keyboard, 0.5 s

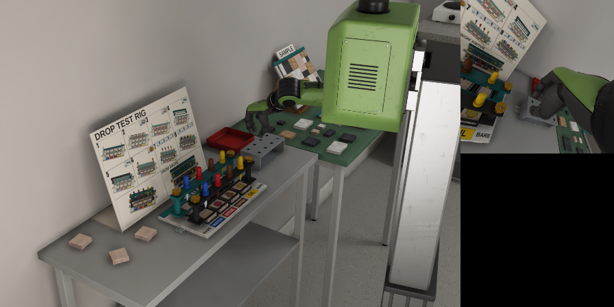R 83 808 1657, -2 98 19, -67 -15 73, 20, tips 16 30 124, 23 64 125, 6 64 125, -10 40 66. Base. Camera 972, 0 47 88, 100 0 0

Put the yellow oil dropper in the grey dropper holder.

> a47 r8 s68 k10 e3 l1 z4 thumb 0 2 0 ring -1 0 1
